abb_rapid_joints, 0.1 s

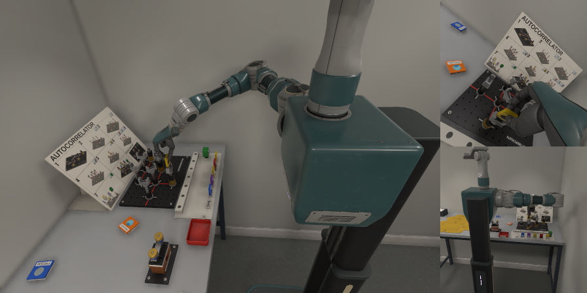R joints 81 79 -95 116 54 -52 51, 511 -304 163, 1 0 -100, 100 0 1, 4, tips 16 37 124, 24 55 125, 7 55 125, -10 42 56, -22 42 51. Torso joints 801. Base. Camera 207 386 698, 10 -81 -57, -99 -9 -5
MoveAbsJ [81.4,78.6,-94.7,116.3,53.6,-52.0,51.2], vmax, fine, tool0;
g_MoveTo 3.6;
Set_thumb [15.6,36.8,123.8];
Set_index [24.1,55.3,125.2];
Set_middle [6.6,55.5,125.0];
Set_ring [-10.4,42.3,55.8];
Set_little [-21.9,41.7,50.9];
Set_torso [801.3];
Set_base [0.0,0.0,0.0];

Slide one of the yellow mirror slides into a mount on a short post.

MoveAbsJ [81.5,78.0,-94.7,115.1,55.4,-52.3,49.5], vmax, fine, tool0;
g_MoveTo 0.0;
Set_thumb [16.4,47.1,120.4];
Set_index [22.8,49.6,123.1];
Set_middle [6.1,51.0,123.3];
Set_ring [-10.6,42.6,55.5];
Set_little [-21.4,41.7,50.9];
Set_base [-0.1,0.1,0.0];
